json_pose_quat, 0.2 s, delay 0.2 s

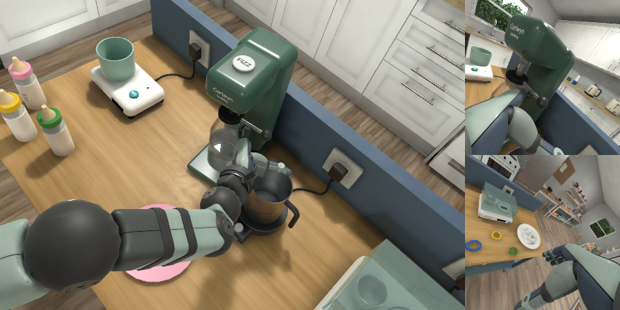R 466 65 1296, 0 0 -100, 100 0 0, 81, tips 13 -10 103, 18 89 104, 3 90 105, -11 90 102. L 542 693 1094, 78 58 -23, 61 -79 9, 81, tips 13 31 89, 12 -110 90, 2 -111 91, -11 -111 88. Camera 467 242 1683, -1 57 -82, 98 18 12
{"right": {"position": [0.466, 0.065, 1.296], "rotation": [0.000, 0.707, 0.707, -0.002], "gripper": 0.081, "thumb": [0.013, -0.010, 0.103], "index": [0.018, 0.089, 0.104], "middle": [0.003, 0.090, 0.105], "ring": [-0.011, 0.090, 0.102]}, "left": {"position": [0.542, 0.693, 1.094], "rotation": [0.168, -0.732, -0.279, -0.598], "gripper": 0.081, "thumb": [0.013, 0.031, 0.089], "index": [0.012, -0.110, 0.090], "middle": [0.002, -0.111, 0.091], "ring": [-0.011, -0.111, 0.088]}}

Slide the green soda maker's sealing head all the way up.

{"right": {"position": [0.465, 0.064, 1.296], "rotation": [0.000, 0.707, 0.707, -0.001]}, "left": {"position": [0.541, 0.692, 1.110], "rotation": [0.174, -0.734, -0.273, -0.597], "index": [0.019, -0.110, 0.089], "middle": [0.003, -0.111, 0.090], "ring": [-0.011, -0.111, 0.087]}}
